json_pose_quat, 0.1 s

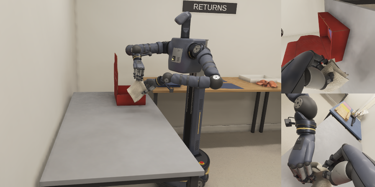R 515 118 240, 0 0 -100, 27 96 0, 3, tips 12 33 125, 21 51 126, 2 51 127, -13 47 122, -28 49 109. L 500 127 144, 76 -27 -59, 33 94 0, 12, tips 19 -43 122, 20 -85 128, 5 -56 128, -13 -69 122, -28 -72 110. Base. Camera 1369 1626 586, -48 -84 -25, -87 49 3
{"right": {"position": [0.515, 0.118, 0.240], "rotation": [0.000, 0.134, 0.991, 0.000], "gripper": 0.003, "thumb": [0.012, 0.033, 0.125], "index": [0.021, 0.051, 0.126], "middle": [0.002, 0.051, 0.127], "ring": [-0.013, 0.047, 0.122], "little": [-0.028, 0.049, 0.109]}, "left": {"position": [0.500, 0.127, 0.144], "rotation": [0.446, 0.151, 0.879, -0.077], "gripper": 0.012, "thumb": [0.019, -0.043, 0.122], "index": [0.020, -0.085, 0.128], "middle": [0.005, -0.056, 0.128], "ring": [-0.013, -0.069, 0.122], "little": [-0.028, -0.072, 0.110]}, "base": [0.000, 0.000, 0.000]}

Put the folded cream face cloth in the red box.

{"right": {"position": [0.515, 0.118, 0.241], "gripper": 0.000, "thumb": [0.019, 0.065, 0.111], "index": [0.019, 0.033, 0.117], "middle": [0.005, 0.040, 0.121], "ring": [-0.013, 0.048, 0.122]}, "left": {"position": [0.499, 0.126, 0.144], "rotation": [0.446, 0.150, 0.879, -0.077], "gripper": 0.000, "thumb": [0.019, -0.063, 0.112], "index": [0.020, -0.086, 0.128], "middle": [0.005, -0.040, 0.121], "ring": [-0.013, -0.070, 0.122]}}
